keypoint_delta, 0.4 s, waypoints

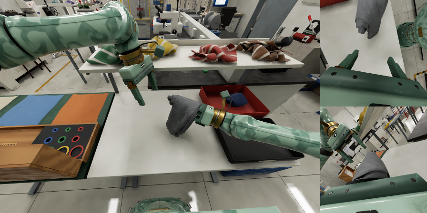R 82 310 293, -86 3 51, 45 53 72, 5. L -43 263 299, 28 95 -14, -44 0 -90, 85. Base. Head -3 48. Camera 506, 0 74 67, 100 0 0

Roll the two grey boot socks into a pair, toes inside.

R500501500507493512492504487 L500500500500499500500500500 B500500500 E499500
